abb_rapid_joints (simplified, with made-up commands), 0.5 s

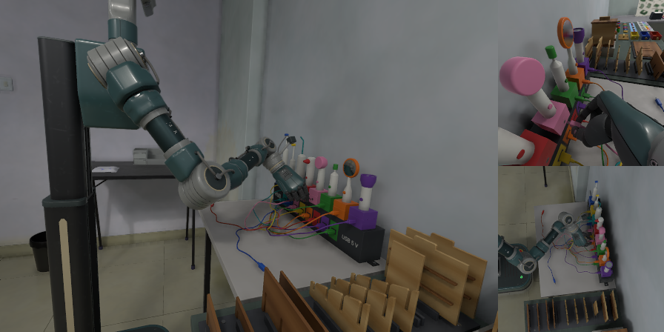R joints 33 19 -42 93 -9 -98 137, 625 -142 116, 62 13 -77, 3 -99 -14, 1, tips 18 34 125, 16 56 126, 6 44 66, -10 41 59, -22 41 53. Torso joints 770. Base. Camera 153 -820 355, 35 92 -17, 94 -34 6
MoveAbsJ [33.1,19.4,-42.5,93.5,-9.5,-98.3,137.0], v10, fine, tool0;
g_MoveTo 1.4;
Set_thumb [17.6,34.0,124.7];
Set_index [16.1,56.3,125.7];
Set_middle [6.3,44.5,66.1];
Set_ring [-10.2,41.5,59.2];
Set_little [-21.9,41.2,53.2];
Set_torso [769.8];
Set_base [0.0,0.0,0.0];

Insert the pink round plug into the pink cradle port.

MoveAbsJ [34.1,19.0,-42.4,91.5,-9.2,-97.2,136.0], v20, fine, tool0;
g_MoveTo 0.0;
Set_thumb [17.5,40.8,122.8];
Set_index [17.0,50.3,123.7];
Set_middle [6.3,44.5,66.2];
Set_ring [-10.3,42.0,58.9];
Set_little [-21.1,41.2,52.3];
Set_base [0.2,0.1,0.0];
